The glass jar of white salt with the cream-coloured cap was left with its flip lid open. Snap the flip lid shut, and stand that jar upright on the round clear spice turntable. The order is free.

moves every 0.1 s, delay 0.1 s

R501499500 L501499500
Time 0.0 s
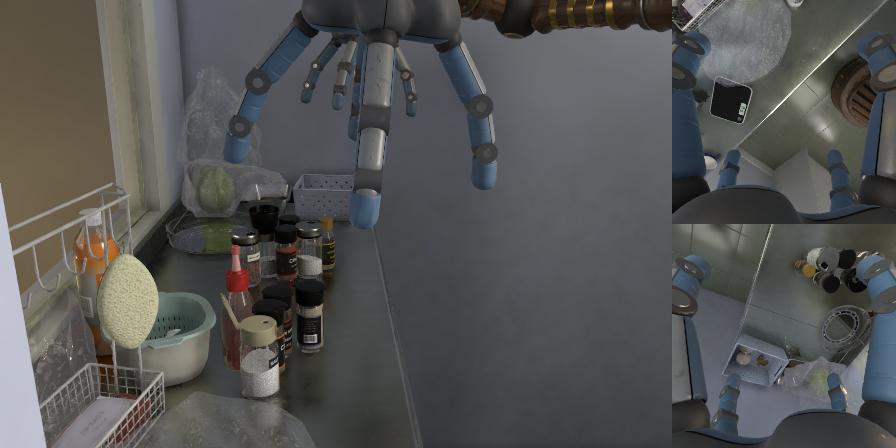C518 R513534557489599492407493537195t500390679i609500679m500609679r391500679e607492615 L506526385490599510502490599196t500610679i610500679m500390679r390500679e598478320

Lt500491504i495500502m500505502r505500502
Lt500455512i483498507m500517507r517499507
Lt500417508i445496512m499555512r555498512
Lt500393487i434495509m499566509r566497509
Lt500410472i438497502m499562502r562497502
Lt500449475i466498498m500534498r534498498
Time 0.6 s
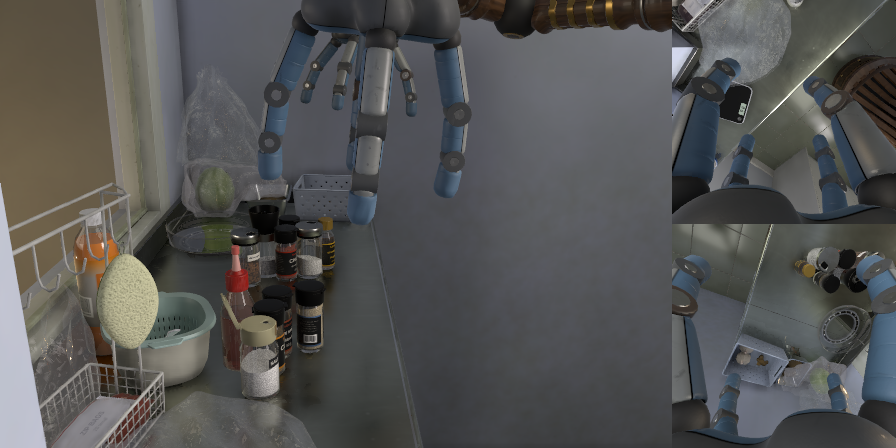C518 R513534557489599492407493537195t500390679i609500679m500609679r391500679e607492615 L506526385490599510502490599073t500527688i565496691m499435691r435498691e598478320

Lt500481488i492499500m500507500r508499500
Lt500494495i500500499m500500499r500500499
Lt500504503i496502490m500504490r504502490
Lt500515510i492504469m501508469r507503469
Lt500521514i500505450m501500450r499503450
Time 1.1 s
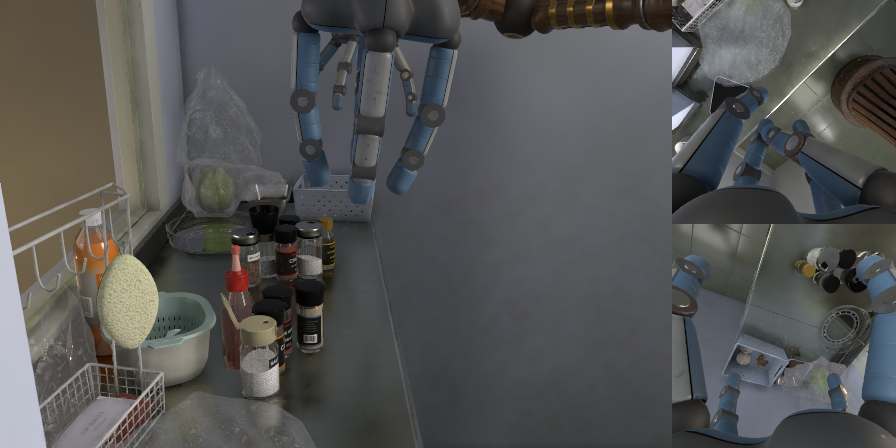C518 R513534557489599492407493537195t500390679i609500679m500609679r391500679e607492615 L506526385490599510502490599000t500476664i532495687m499468687r468497687e598478320

Lt500518511i507503458m501499457r492502456
Lt500512507i510502475m501498468
Lt500506503i505500491m500495492r495500494
Li503500496m500496496r498500497
Li502500498m500498498r499500498
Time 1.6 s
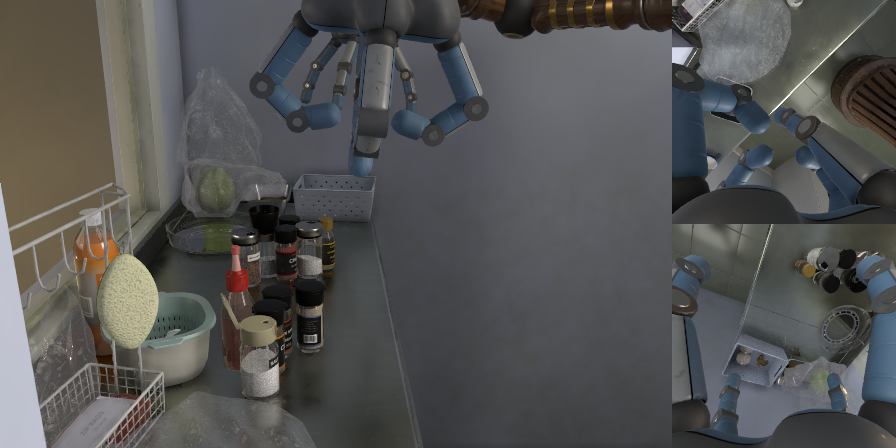C518 R513534557489599492407493537195t500390679i609500679m500609679r391500679e607492615 L506526385490599510502490599010t500497677i532500634m500468634r467500634e598478320

L501502502501498501500
L500505505502494501500
L498509509502490502500
L495513513503487503500
L494515516504484504500
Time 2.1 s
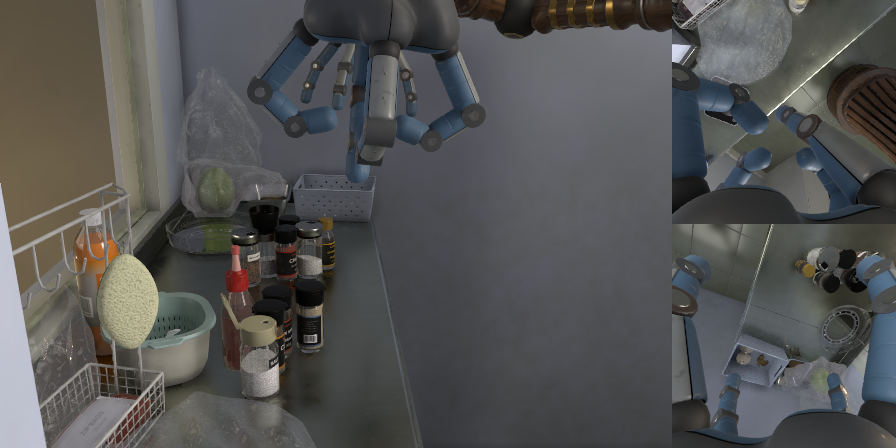C518 R513534557489599492407493537195t500390679i609500679m500609679r391500679e607492615 L506529387488599511494488599015t500500679i534500632m500466632r466500632e598480320

L494516517505483504500
L495517518505483504500
L495517517505483504500
L495517517505482504500
L495517518505482504500
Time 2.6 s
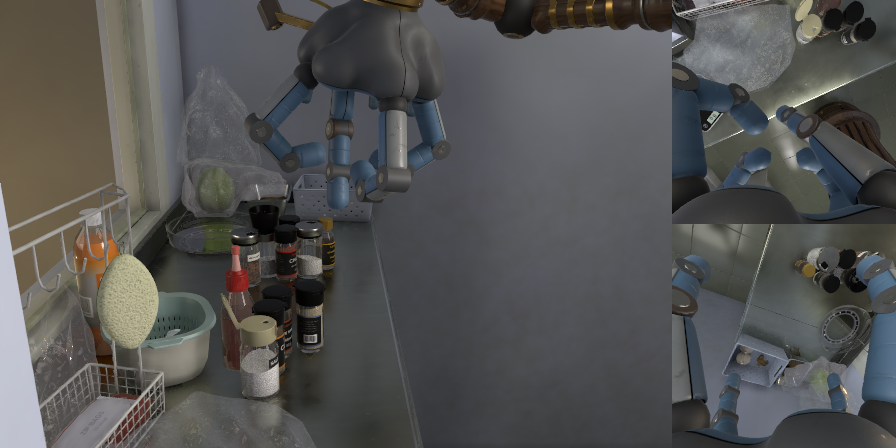C518 R513534557489599492407493537195t500390679i609500679m500609679r391500679e607492615 L501538397477596514464479591015t500500679i534500632m500466632r466500632e597487321

L494516518505483505500
L494517518505483504500
L495517517505483504500e492520510
L495517517504483504500
L495517517504482504500
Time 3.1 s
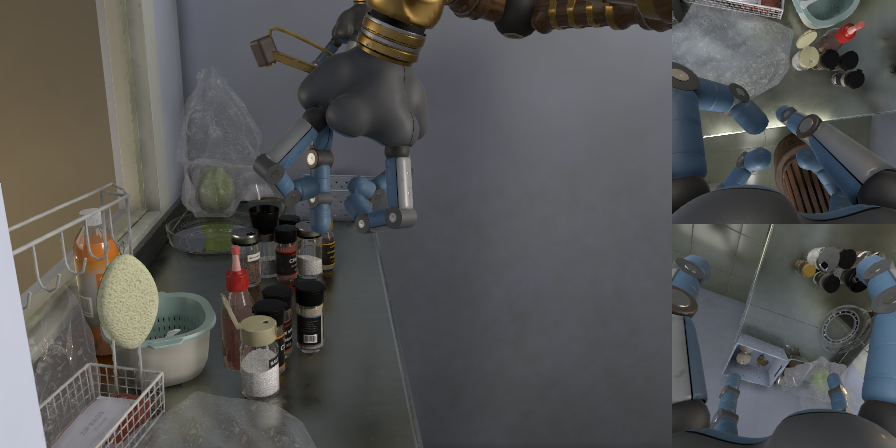C518 R513534557489599492407493537195t500390679i609500679m500609679r391500679e607492615 L497548407466593513438467572015t500500679i534500632m500466632r466500632e594495324

L495517518505482504500
L495516517505483504500
L495516517504484504500
L496513514503487504500
L497509510503490503500
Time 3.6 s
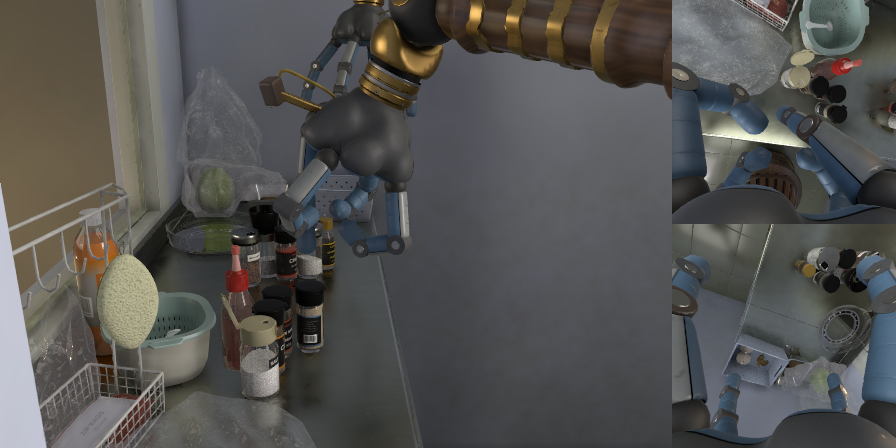C518 R513534557489599492407493537195t500390679i609500679m500609679r391500679e607492615 L494557416456590508421458545015t500500679i534500632m500466632r466500632e590504330

L499505505502494502500
hold
hold
hold
hold
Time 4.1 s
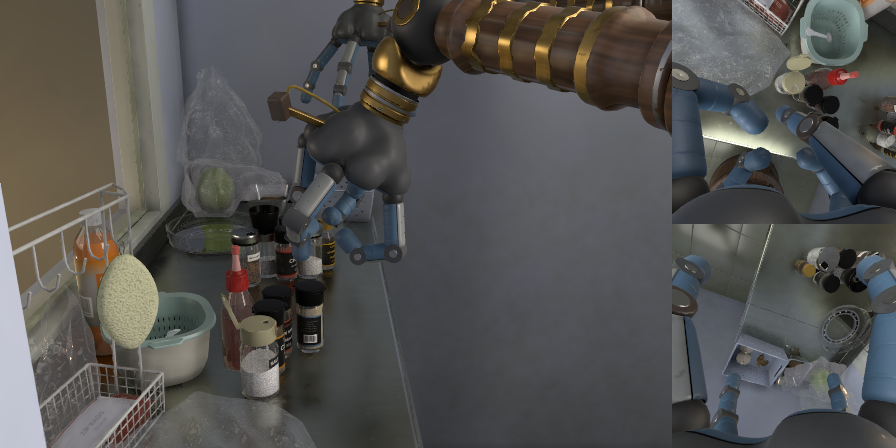C518 R513534557489599492407493537195t500390679i609500679m500609679r391500679e607492615 L492560419453588506419454536015t500500679i534500632m500466632r466500632e589507332

L501499499
L502499498
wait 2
L499499500
L491503501
L482507501
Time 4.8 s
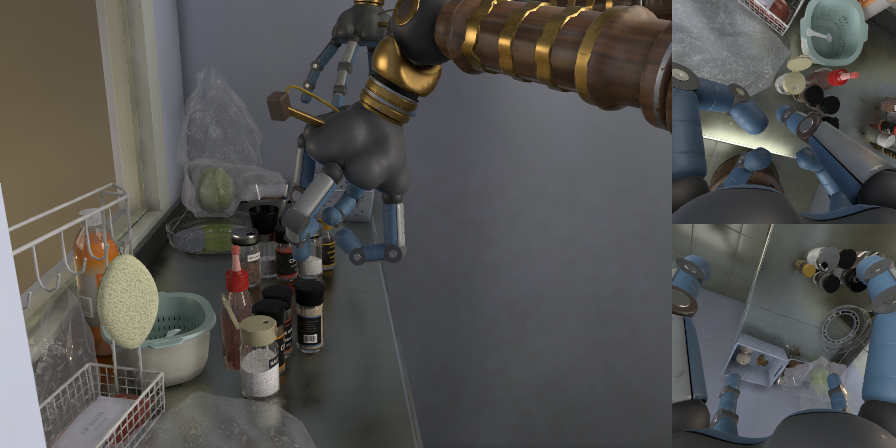C518 R513534557489599492407493537195t500390679i609500679m500609679r391500679e607492615 L492560419453588506419454536015t500500679i534500632m500466632r466500632e589507332

L471511503
L463513503500500500500
L460515504
L461515504
L466518503
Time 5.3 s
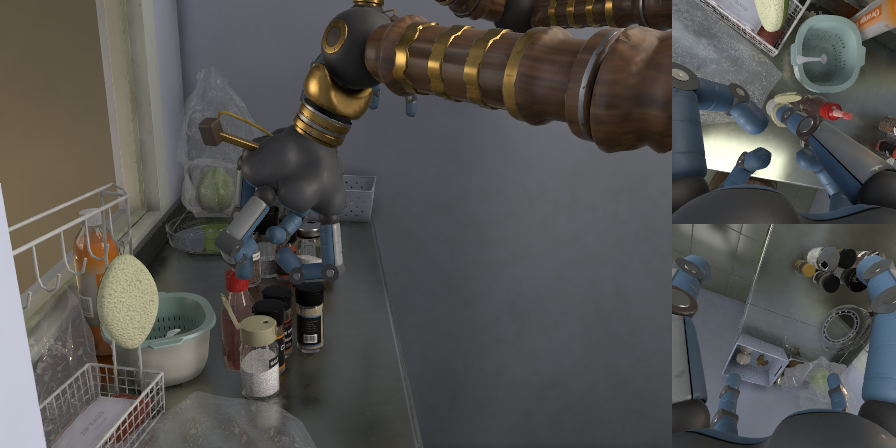C518 R513535557489599492407493537195t500390679i609500679m500609679r391500679e607492615 L473567421454589506418455536015t500500679i534500632m500466632r466500632e581508342

L473521502
L487523501
L500521501
L511511503
L517500505
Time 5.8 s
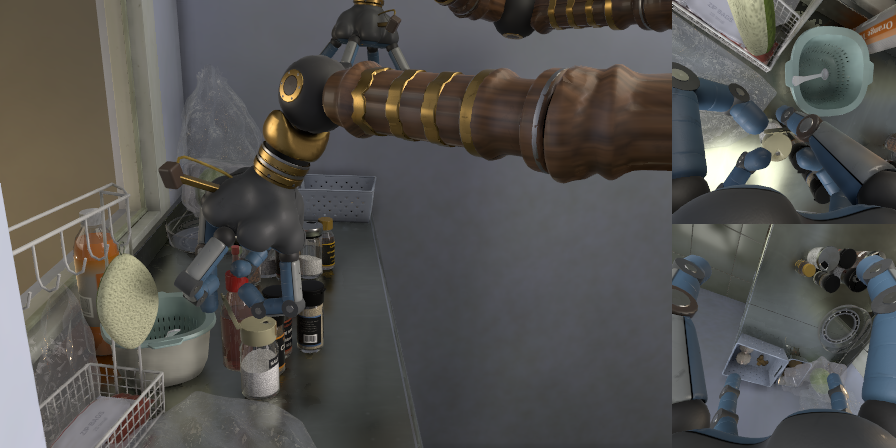C518 R513535557489599492407493537195t500390679i609500679m500609679r391500679e607492615 L464578422454589506418455536015t500500679i534500632m500466632r466500632e577512351

L520495506
L520495506
L519498505
L518502506
L517505505
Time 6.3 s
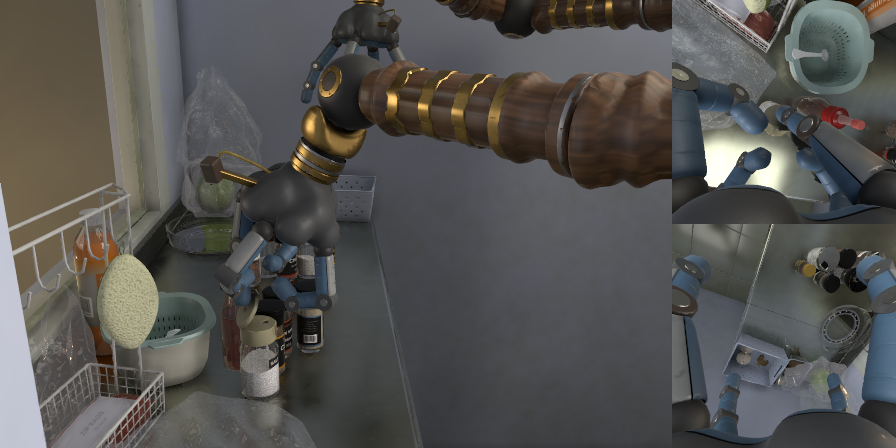C518 R513534557489599492407493537195t500390679i609500679m500609679r391500679e607492615 L474578426453588506419454536015t500500679i534500632m500466632r466500632e580514347

L515507504
L511509503
L507509502
L504507501
L502506500
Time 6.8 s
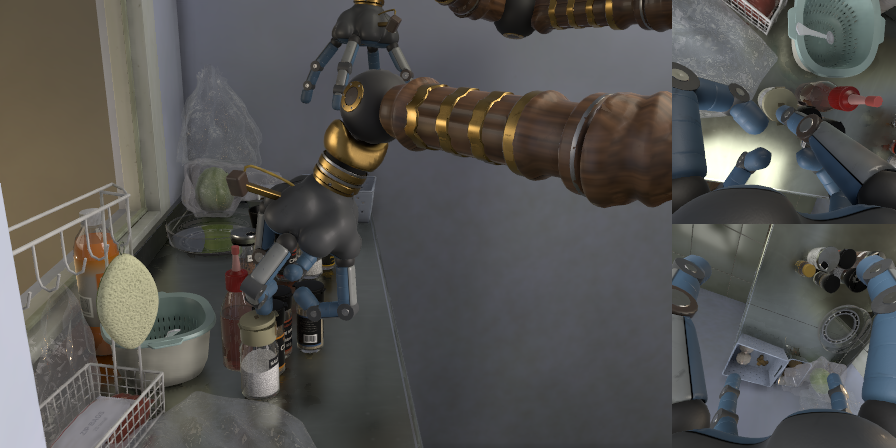C518 R513534557489599492407493537195t500390679i609500679m500609679r391500679e607492615 L480582428453588506419454536015t500500679i534500632m500466632r466500632e582517345

L501507499
L500509499
hold
hold
R498502489500501501500t500503500i498500500m500498500r502500500 L502498498t500501500
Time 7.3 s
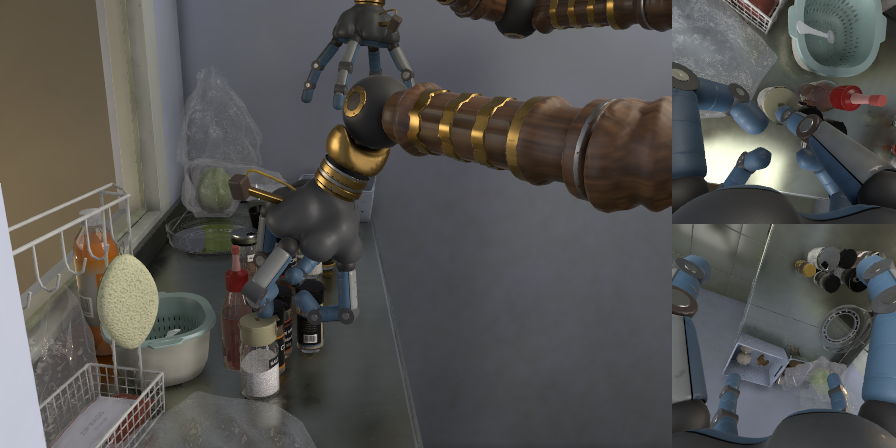C518 R513534557489599492407493537195t500390679i609500679m500609679r391500679e607492615 L480583428453588506419454536014t500499679i534500632m500466632r466500632e582518345

R496504478500502502500t500508500i492500500m500492500r508500500 L504488497
R495506466500504503500t500512500i488500500m500488500r512500500 L507472492
R495507458500505504500t500510500i489500500m500489500r511500500e481504484 L512461484
R494509452500505504500t500507500i489500500m500489500r511500500e477503480 L518465473
R493509450500505505500t500505500i489500500m500489500r511500500e475505477 L521473463
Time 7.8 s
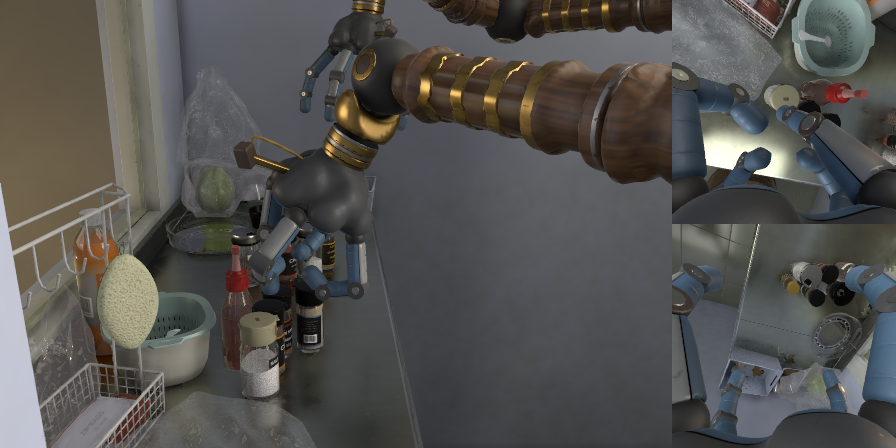C518 R509538541484599492410489543173t500404679i596500679m500596679r404500679e601494611 L483571423453588506419454536015t500500679i534500632m500466632r466500632e584513341

R492511449500505505500t500505500i489500500m500489500r511500500e475507475 L521481457
R491511450500506505500t500506500i489500500m500489500r511500500e475508473 L521485455
R491511450499506505500t500507500i489500500m500489500r511500500e475508471 L522486455
R492511450499505504500t500508500i489500500m500489500r511500500e476508470 L523486455
R492510451499505505500t500509500i489500500m500489500r511500500e476506468 L523485455
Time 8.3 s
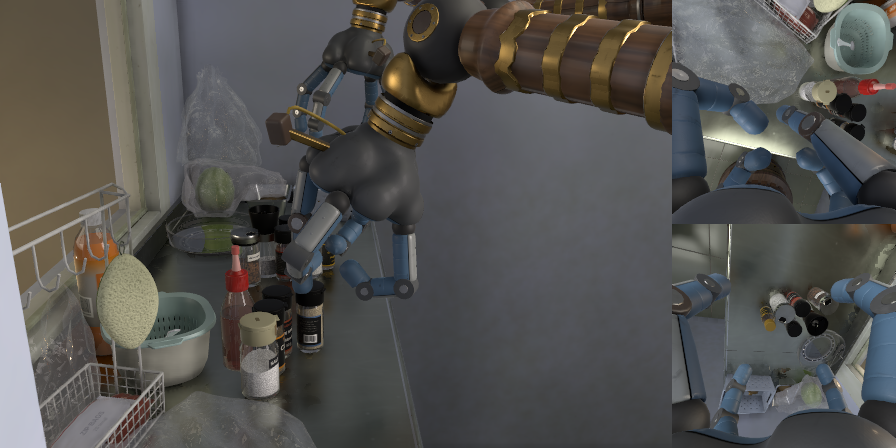C518 R503545514476597495417482552146t500413679i579500679m500579679r421500679e588497598 L495562400453588506419454536015t500500679i534500632m500466632r466500632e599509323

R492511451500505505500t500509500i489500500m500489500r511500500e477505467 L522486456
R492511452500506505500t500509500i488500500m500488500r512500500e477505464 L522486456
R491511452499506505500t500509500i488500500m500488500r512500500e478506462 L522486457
R492511451499505505500t500509500i488500500m500488500r512500500e480508461 L521486459
R492511452499505505500t500511500i487500500m500487500r513500500e481507459 L519487462
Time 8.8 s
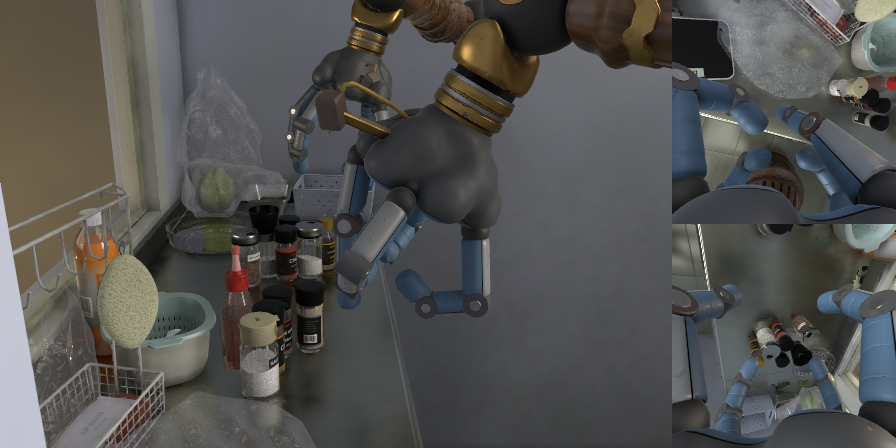C518 R498551487468595497425476561114t500428679i562500679m500562679r438500679e576499579 L506555376453588506419454536015t500500679i534500632m500466632r466500632e619505307

R492511452500506505500t500512500i487500500m500487500r513500500e482506456 L515490471
R491511452500506505500t500512500i488500500m500488500r512500500e484505455 L511493482
R491512452499505505500t500513500i494500500m500494500r506500500e486505454 L506496492
R491512453499505505500t500513499i495500499m500495499r505500499e488505453
R492511453499505505500t500505499e489505449
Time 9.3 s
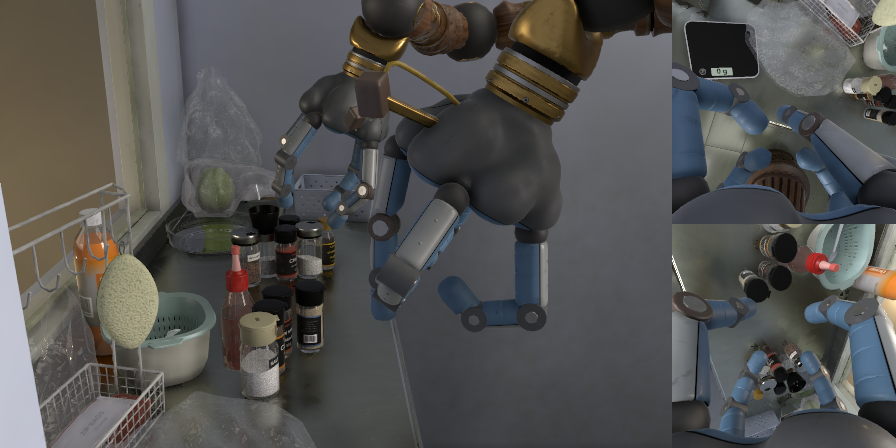C518 R492558459460592501434471569079t500447679i546500679m500546679r454500679e566501555 L512551364453588506419454536015t500500679i534500632m500466632r466500632e630503301

R492510452499505505500t500506498i488500497m500488497r512500497e492505449 L501499501
R492510452500506506500t500502500i499500500m500499500r501500500e494504445
R491512453500506506500t500503501e497504445
R488516461499506506500t500503501e500507450
R486520471499506506500t500505499i493500498m500493498r507500498e503509458
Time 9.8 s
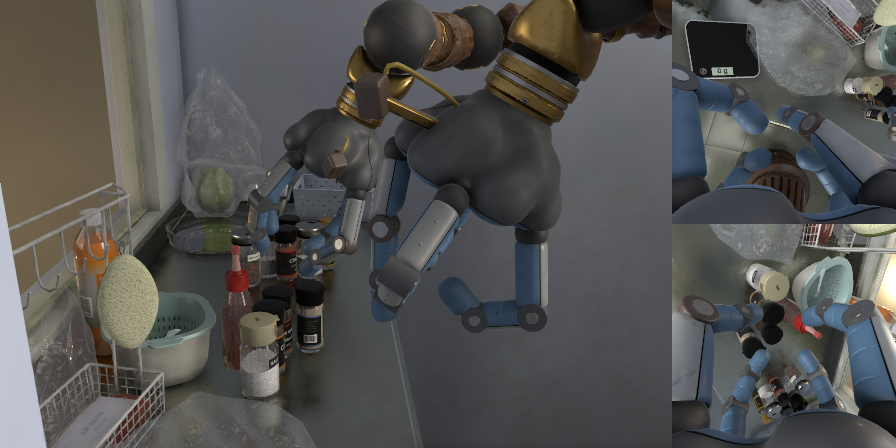C518 R486565433453588506445465576068t500454679i542500678m500542678r458500678e562503527 L512551363453588506419455536015t500500679i534500632m500466632r466500632e630503301

R486520485499505505500t500502500i501500500m500501500r499500500
R489517496499504504500
R494509502
hold
hold
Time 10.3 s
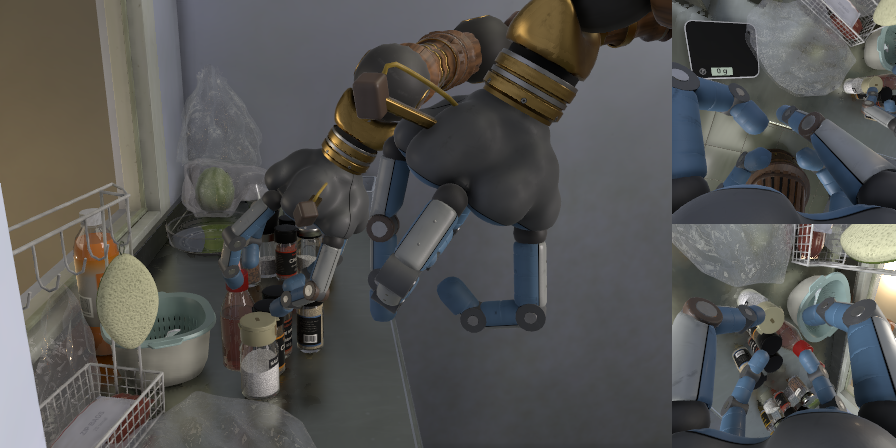C518 R480573426448585509453463580066t500457679i543500678m500543678r457500678e563507514 L512551364453588506419455536015t500500679i534500632m500466632r466500632e630503301

hold
hold
hold
R501499502 L501499502
R502498502 L501498503
R502498502
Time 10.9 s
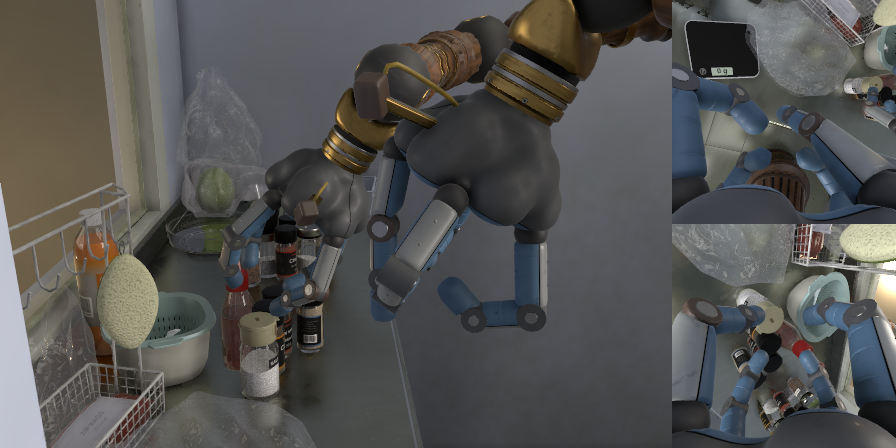C518 R480573427448585509453463580067t500457679i543500678m500543678r457500678e563507515 L512551364453588506419455536015t500500679i534500632m500466632r466500632e630503301

hold
hold
hold
R500509500
R499520500
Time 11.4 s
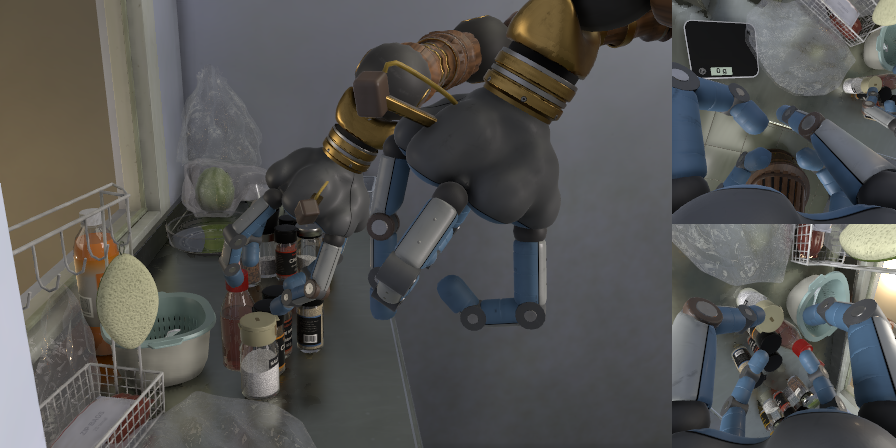C518 R480573427448585509453463580067t500457679i543500678m500543678r457500678e563507515 L512551364453588506419455536015t500500679i534500632m500466632r466500632e630503301

R499526500e503511489
R498526501e503510490
R498523502
R499520503
R499510502
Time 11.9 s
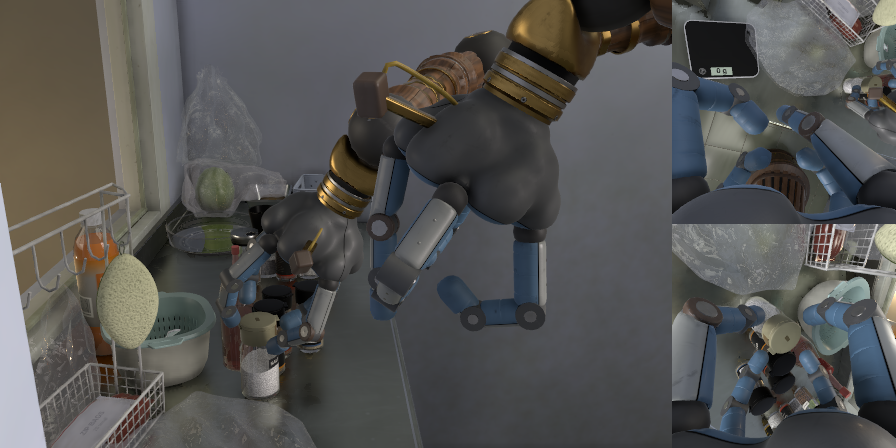C518 R478587427448585509453463580067t500457679i543500678m500543678r457500678e565513512 L512551364453588506419455536015t500500679i534500632m500466632r466500632e630503301

R500502501
hold
Rt500503500i498500500m500498500r502500500
Rt500508500i493500500m500493500r507500500
Rt500512500i489500500m500489500r511500500 L501499501
Rt500510500i489500500m500489500r511500500
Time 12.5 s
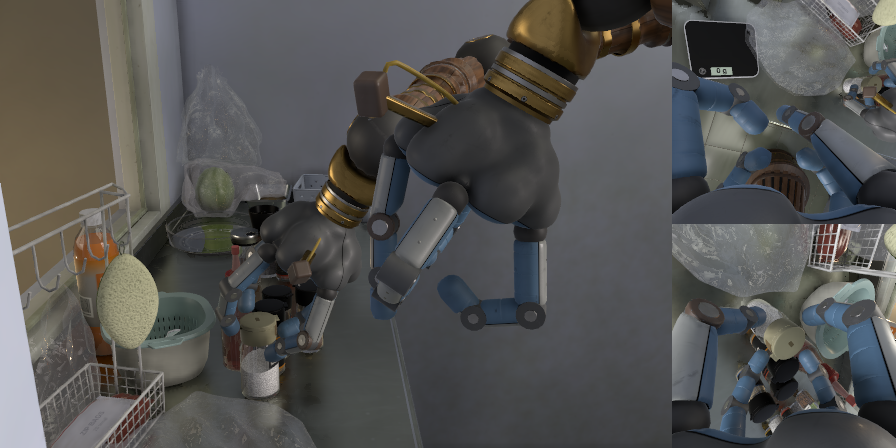C518 R478589427448585509453463580061t500460679i541500678m500541678r459500678e565515512 L512551364453588506419455536015t500500679i534500632m500466632r466500632e630503301

Rt500505500i496500500m500496500r504500500
Rt500501500m500501500r504500500
Rt500504498i495500498m500494498r505500498
Rt500508496i489500495m500488495r510500495
Rt500511495i484500493m500483493r514500493
hold
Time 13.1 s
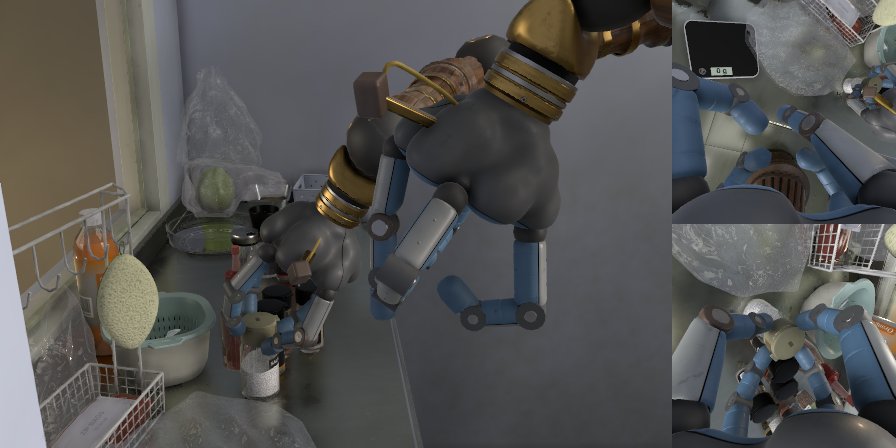C518 R478589427448585509453463580044t500469678i533500678m500533679r468500678e565515512 L512551364453588506419455536015t500500679i534500632m500466632r466500632e630503301

Rm501485494
Rt500509496i487501495m501486494
hold
R502497501
R502491500
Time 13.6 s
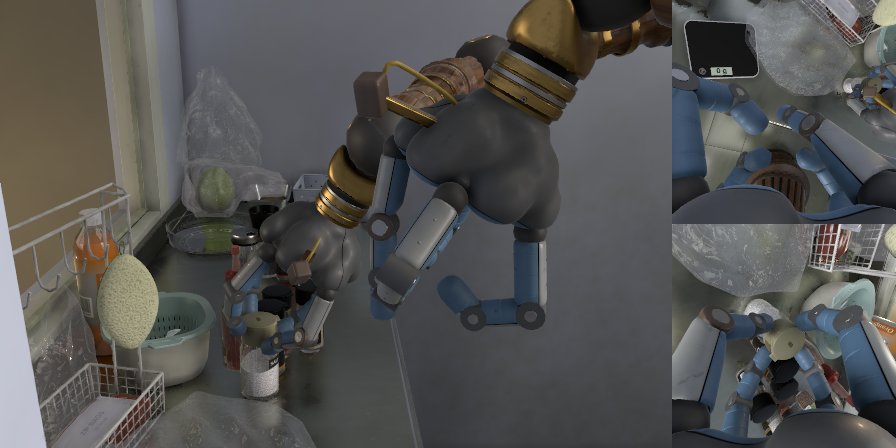C518 R478589427448585509453463580043t500470678i532499678m500533678r468500678e565515512 L512551364453588506419455536015t500500679i534500632m500466632r466500632e630503301

R502483499
R502474498e497486495
R503466496e496482494
R503462495e497482494
R503463495e497483491
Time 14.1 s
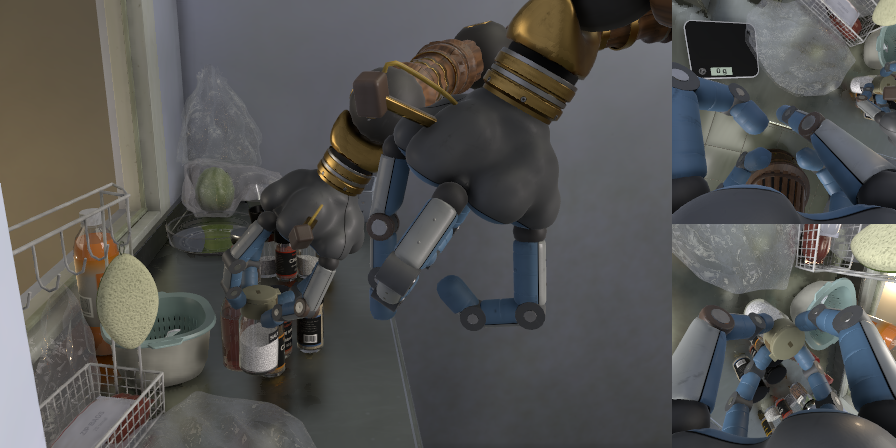C518 R479577425448585509453463580043t500470678i532499678m500533678r468500678e564510512 L512551364453588506419455536015t500500679i534500632m500466632r466500632e630503301

R502464496e498484492
R503466496e498484492
R503473497e498487490
R502480498e499491491
R502490500
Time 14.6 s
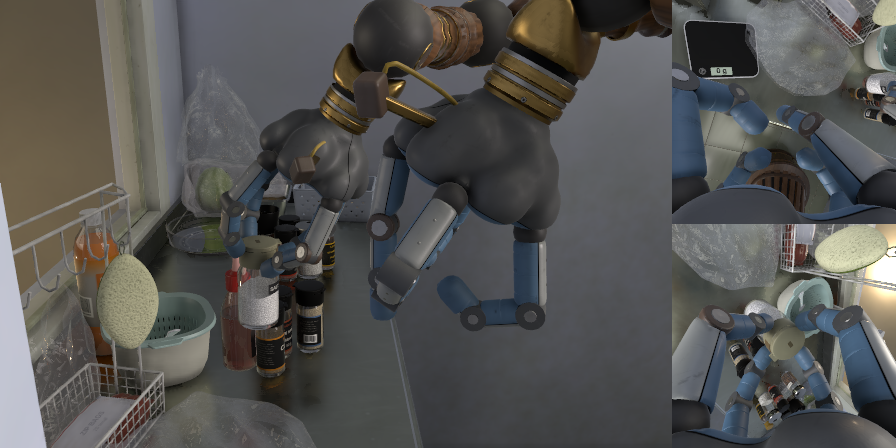C518 R479560422448585509453463580043t500470678i532499678m500533678r468500678e562501511 L512551364453588506419455536015t500500679i534500632m500466632r466500632e630503301

hold
R501498501i487502494m502486494r513499495
hold
hold
hold
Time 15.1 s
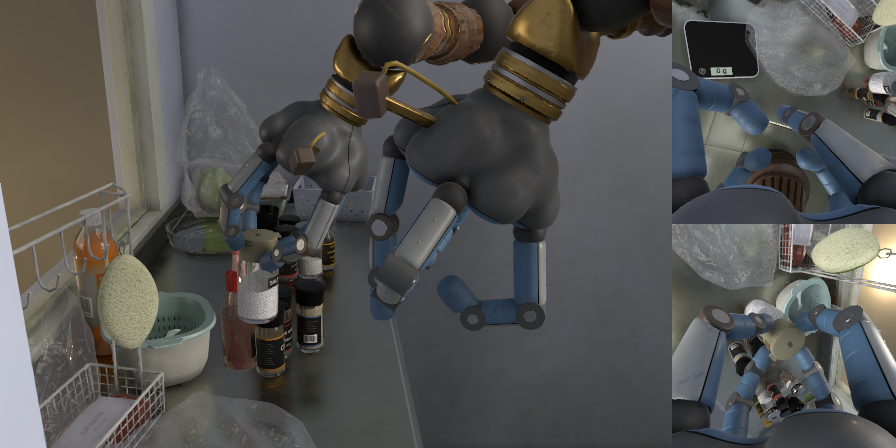C518 R479559422448585509453463580043t500470678i532500678m500533678r468500678e562500510 L512551364453588506419455536015t500500679i534500632m500466632r466500632e630503301

R503491509
R505483517
R506473527
R507467535e496486530
R507465540500501499500e497483533
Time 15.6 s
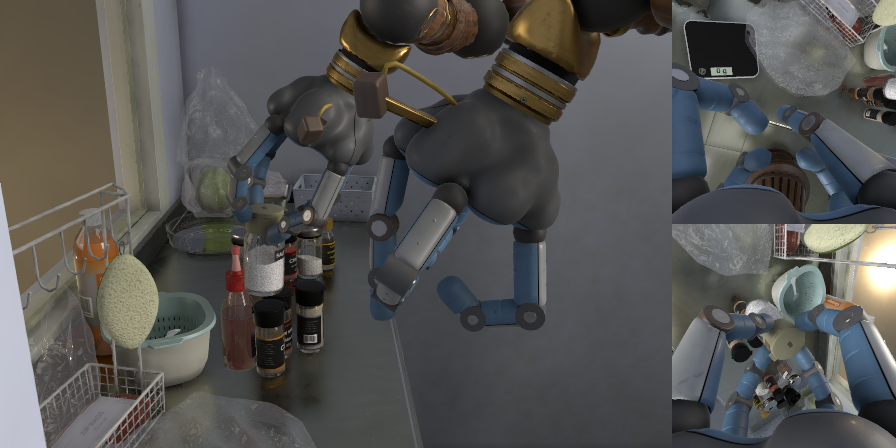C518 R481551430448585509453463580043t500470678i532500678m500533678r468500678e561498518 L512551364453588506419455536015t500500679i534500632m500466632r466500632e630503301

R505468544e499488534
R499475548e501493536
R494484551500500498500e503494538
R489494553e505499537
R485501552e506502534
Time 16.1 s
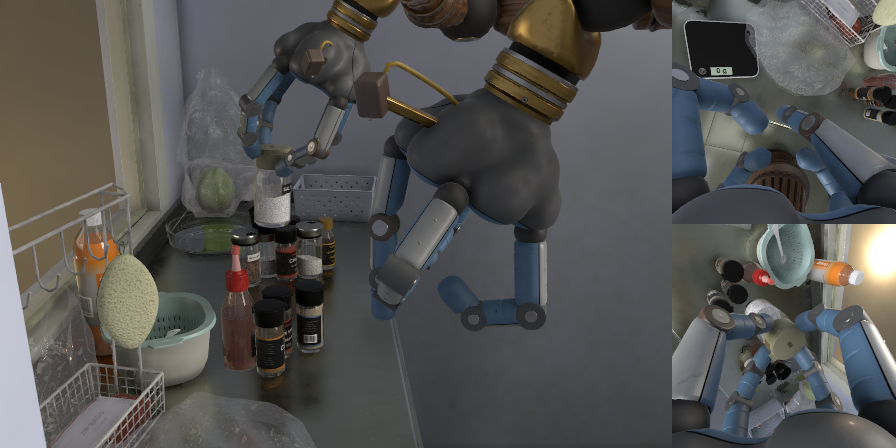C518 R481538455449586509453464580043t500470678i532500678m500533678r468500678e561492540 L512551364453588506419455536015t500500679i534500632m500466632r466500632e630503301

R483508550e507505531
R482511549500500499500m503486494r513500494e507510526
R481512549e508511525
R481513549e508507524
R481512549500501500500e508508521
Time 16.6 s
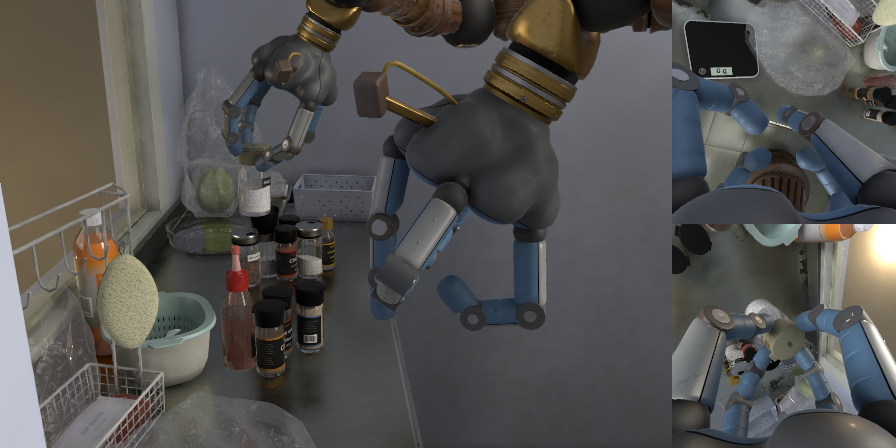C518 R470544482451586509452465580043t500470678i532500678m500533678r468500678e566495559 L512551364453588506419455536015t500500679i534500632m500466632r466500632e630503301

R481512549e508508519
R481513548500500499500e508507517
R481512548e508506516
R481512549e507506514
R481512549e507507512
